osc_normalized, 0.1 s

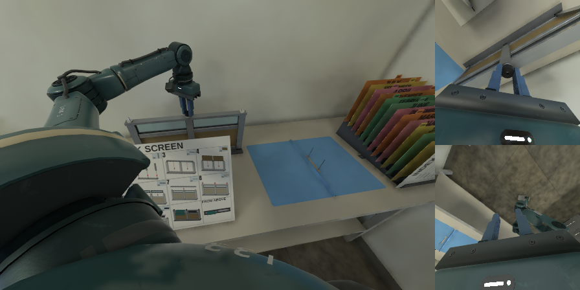R 276 -371 290, 0 0 -100, -96 -28 0, 34. L 439 516 241, 0 1 -100, -13 99 1, 24. Base. Head 41 42. Camera 93 55 568, 56 49 -67, 66 -76 0

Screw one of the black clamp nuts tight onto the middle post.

[0.000, 0.000, 0.000, 0.000, 0.000, 0.000, 0.38, 0.004, -0.005, 0.000, 0.000, -0.001, 0.158, 0.30, 0.000, 0.000, 0.000, 0.000, 0.000]
